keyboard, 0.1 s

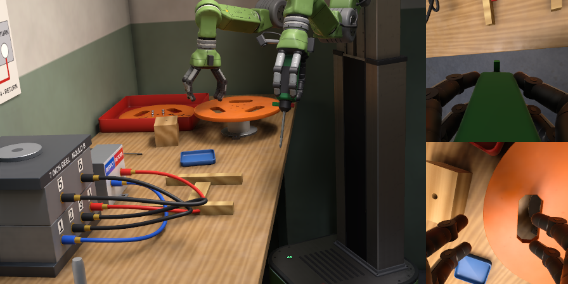R -65 478 2025, -13 99 -5, 93 14 34, 72, tips 19 -40 146, 18 47 146, -18 47 147, -18 -40 146. L 149 366 1510, -20 91 -38, 27 42 87, 35, tips 19 25 146, 18 -26 146, -18 -25 146, -18 24 146. Base. Camera 617, -2 30 95, 100 7 0

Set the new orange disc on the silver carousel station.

R> a1 x6 index 0 -2 0 middle 0 -1 0 L> x15
